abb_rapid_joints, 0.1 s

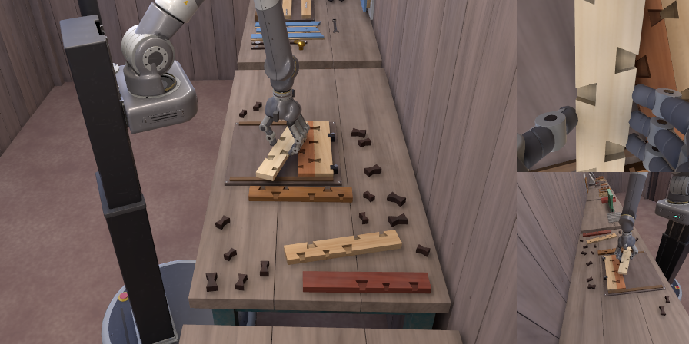R joints -8 42 -11 131 47 13 -9, 445 -13 88, 2 2 -100, 72 -69 0, 52, tips 0 -38 175, 30 37 177, 0 37 178, -30 37 178. Torso joints 955. Base. Camera -101 -1385 1077, 25 76 -60, 94 -34 -4
MoveAbsJ [-7.9,41.6,-11.2,130.7,47.0,12.9,-9.4], vmax, fine, tool0;
g_MoveTo 52.3;
Set_thumb [0.0,-38.2,175.1];
Set_index [30.3,37.4,177.4];
Set_middle [0.0,37.4,177.6];
Set_ring [-30.3,37.4,177.7];
Set_torso [955.5];
Set_base [0.0,0.0,0.0];

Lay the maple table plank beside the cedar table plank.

MoveAbsJ [-13.2,43.1,-9.2,128.0,42.1,13.2,-12.0], vmax, fine, tool0;
g_MoveTo 37.4;
Set_thumb [0.0,-19.3,170.2];
Set_index [30.3,26.0,175.4];
Set_middle [0.0,26.1,175.6];
Set_ring [-30.3,25.2,175.5];
